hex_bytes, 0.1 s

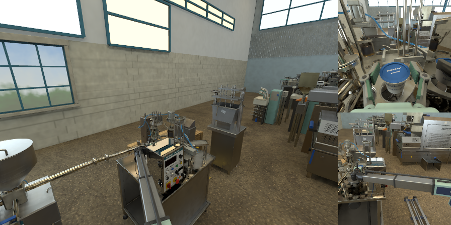R -73 658 1181, 78 3 63, 63 0 -78, 73. Base. Camera 1752, 0 29 96, 100 0 0

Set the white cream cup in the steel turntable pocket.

7D07F9810800800800556800800800
